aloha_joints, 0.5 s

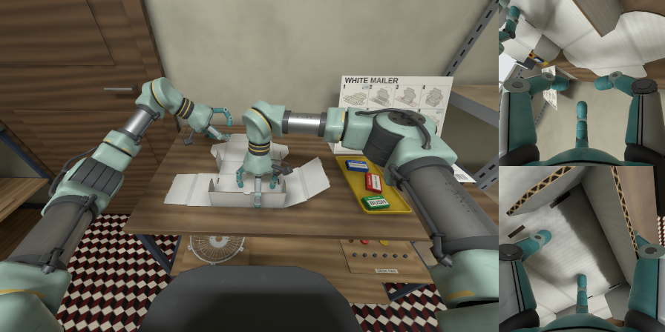R joints 95 14 -97 85 -110 104 98, 493 -20 21, -13 1 -99, -48 88 7, 102, tips 0 -58 146, 50 28 146, -52 31 146. L joints 74 24 -45 64 -117 94 80, 674 85 126, 23 -72 -65, 29 69 -66, 42, tips 0 29 133, 25 -15 133, -25 -15 133. Torso joints 250. Base. Head 1 42. Camera 107 1 473, 75 1 -67, 1 -100 0
[1.287, 0.419, -0.788, 1.110, -2.046, 1.642, 1.404, 0.30, 0.000, 0.029, 0.133, 0.025, -0.015, 0.133, -0.025, -0.015, 0.133, 1.654, 0.236, -1.701, 1.477, -1.924, 1.817, 1.719, 0.72, 0.000, -0.058, 0.146, 0.050, 0.028, 0.146, -0.052, 0.031, 0.146, 0.250, 0.000, 0.000, 0.000, 0.011, 0.726]

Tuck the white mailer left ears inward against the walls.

[1.232, 0.351, -0.643, 0.969, -1.983, 1.570, 1.672, 0.30, 0.000, 0.029, 0.133, 0.025, -0.015, 0.132, -0.026, -0.015, 0.133, 1.631, 0.229, -1.713, 1.453, -1.920, 1.811, 1.696, 0.70, 0.000, -0.058, 0.147, 0.049, 0.029, 0.146, -0.052, 0.030, 0.147, 0.250, 0.000, 0.000, 0.000, 0.011, 0.726]
